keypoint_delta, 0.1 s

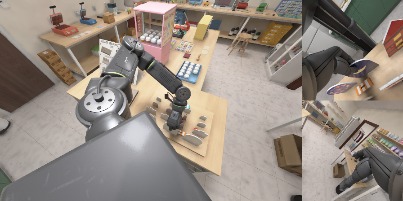R 549 161 -134, 32 92 21, 78 -38 50, 81, tips 13 -10 103, 18 89 104, 3 90 105, -11 90 102, -24 88 86. L 111 536 218, 13 99 -7, 48 0 88, 0, tips 12 -31 105, 19 -44 106, 5 -45 105, -8 -34 54, -18 -33 48. Base. Head 57 54. Camera 1473, 0 80 59, 100 0 0

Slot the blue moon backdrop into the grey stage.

R500500500t500500500r500500500 L500483499498499497502499504t501489497i501504499m500505499r500500498l501500498 B500500500 E499500
